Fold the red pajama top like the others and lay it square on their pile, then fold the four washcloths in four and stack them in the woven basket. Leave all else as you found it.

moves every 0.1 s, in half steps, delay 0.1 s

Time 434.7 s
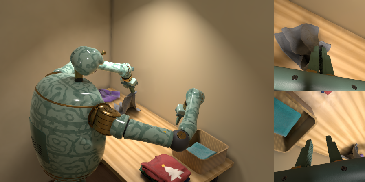C526 R571712583482592535402485488030e554685501 L506718695531587538579499438004e417666678

R471488510519482506500 L506432459502522499500e492466498
R472490509519482506500 L506432459502522496500e493464497
R473492506519482506500 L506432459502522496500e493472497
R471490508519484506500 L506434459501522497500e493476497
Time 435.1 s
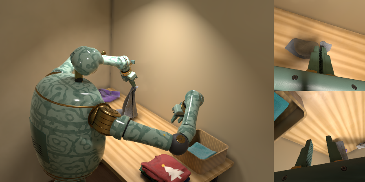C526 R564710586472585544406483471030e553688499 L507703686539585535567500426004e414659678

R472490509518484505500 L508434458501522497500
R472492509518482505500 L508434456503522498500
R472492512519482506500 L510434454503522498500
R472494512519484506500 L510438454501522497500
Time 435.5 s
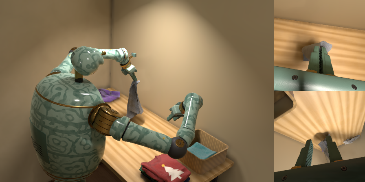C526 R558708588462577551411485457030e552692498 L508688676546584529554499416003e413653677

R473494514522484507500 L512438450501524497500
R471494515522484507500 L512442450502526499500
R472494516522484507500 L513446452500526500500
R474496518522486507500 L513452455499526498500
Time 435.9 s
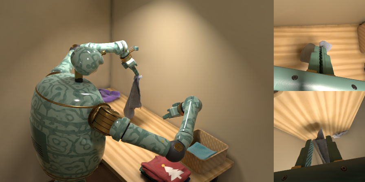C526 R552707591452566557418489444030e550697498 L511675666552583521537500407003e416648675

R475496517521488505500 L512458460499524498500
R477494516521488505500 L510462462500522500500
R480496514518490505500 L510466464500520500500
R483496511515492504500 L510472469500516500500
